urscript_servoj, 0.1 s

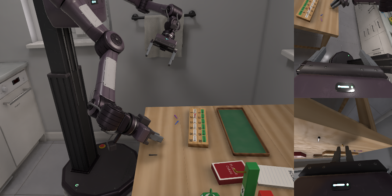R joints 39 -7 101 69 -47 -96 94, 476 -397 22, 54 52 -66, -69 72 0, 15. L joints 51 47 -69 98 -62 20 -123, 402 41 173, -24 -75 -62, -91 -5 40, 110. Torso joints 833. Camera 619 -1031 489, -23 87 -44, 97 23 -6
servoj([0.6816, -0.1135, 1.7673, 1.2116, -0.8258, -1.6704, 1.6467]) # right
rq_move(221) # right
servoj([0.8868, 0.8277, -1.2005, 1.7125, -1.0812, 0.3542, -2.1554]) # left
rq_move(0) # left
set_torso([0.833])

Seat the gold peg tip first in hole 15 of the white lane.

servoj([0.6735, -0.1122, 1.7599, 1.2030, -0.8206, -1.6564, 1.6489]) # right
servoj([0.8873, 0.8266, -1.2008, 1.7118, -1.0816, 0.3543, -2.1556]) # left
